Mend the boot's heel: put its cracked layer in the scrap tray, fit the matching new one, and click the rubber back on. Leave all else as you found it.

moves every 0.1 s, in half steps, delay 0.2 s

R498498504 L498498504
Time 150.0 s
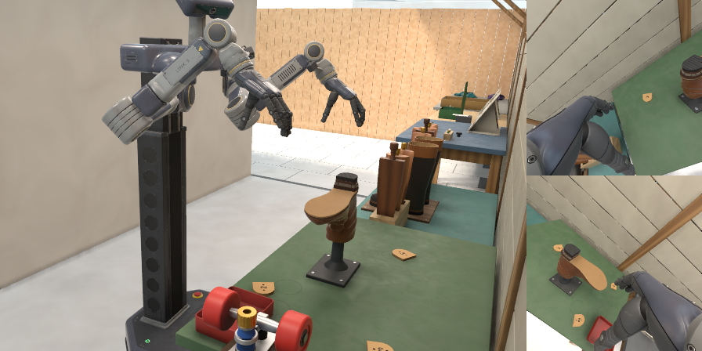C516 R505546520500600500592500461096t515488623i521606624m504606625r487607622l472604602e422545523 L568555615500600500408500539096t515512623i521394624m504394625r487393622l472396602e486552620

hold
Li501500500r500511501l500502501
L499500501i502500500m501500500r500542494l502524507
Li502500500m502500500r502563467l506554496
Lr503550448l507561468
Lr502523457l505538455
Ll501510466
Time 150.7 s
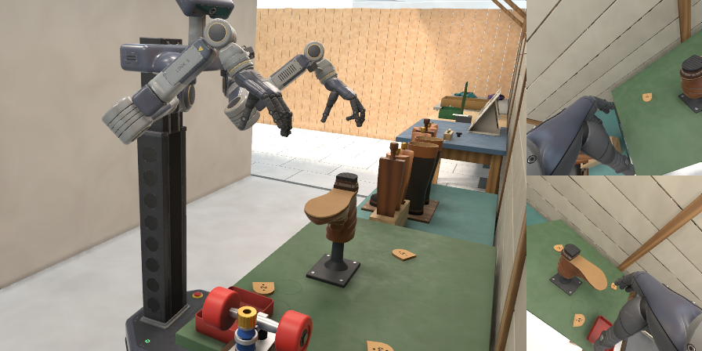C516 R505546520500600500592500461096t515488623i521606624m504606625r487607622l472604602e422545523 L568555615500600500408500539096t515512623i523395624m505394625r488438613l474424609e486552620

Ll500499484
Lr500500498
Lr500499496l501500496
Ri501500500r500489501l500498501
Ri502500500m501500500r500458494l502476507 Lr500500498
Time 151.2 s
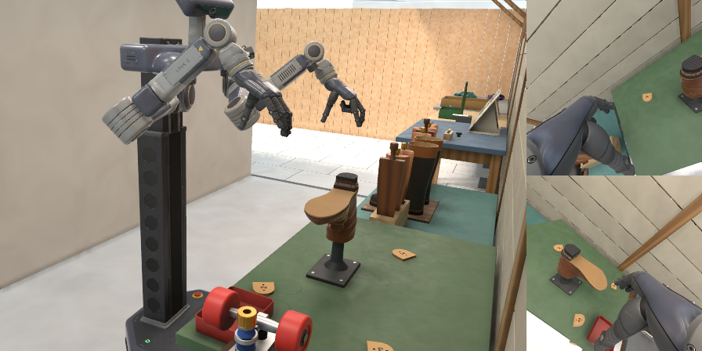C516 R505546520500600500592500461096t515488623i521606624m504606625r487607622l472604602e422545523 L568555615500600500408500539096t515512623i523394624m506394625r490461569l478461561e486552620

Ri502500500m502500500r502437467l506446496 Lr500500499
Rm502500500r503450448l507439468
Rr502477457l505462455
Rl501489465
Rl500500486
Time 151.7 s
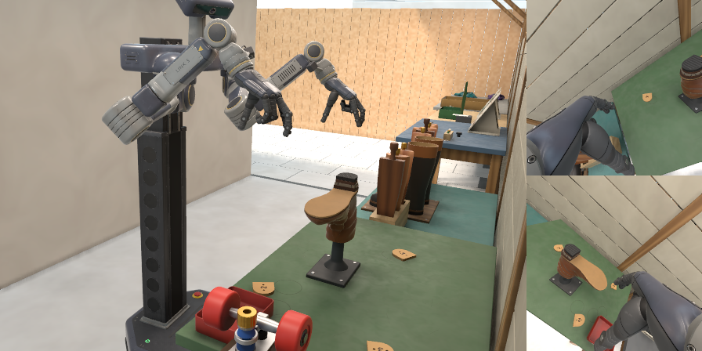C516 R505546520500600500592500461096t515488623i523606624m506606625r490540580l478541586e422545523 L568555615500600500408500539096t515512623i523394624m506394625r490460567l479461559e486552620

Rr500500498l500502495
Rr500500498l500501497 B503498494
Rr500500498 B510492479
Rr500500498 B518485461
R500504492l501500499 B523480449
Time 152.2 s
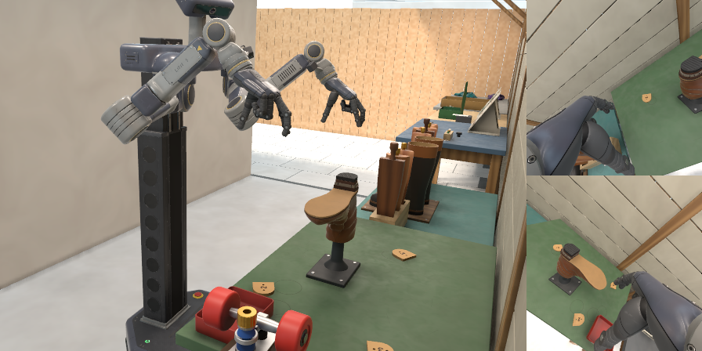C516 R503546519500600500592500460096t515488623i523606624m506606625r490539569l478539561e421545523 L567555613500600500409500540096t515512623i523394624m506394625r490460567l479461559e487552619

B524478446
Rr500501499 B522480453
B515487467
Rr500501499 B506495486
hold
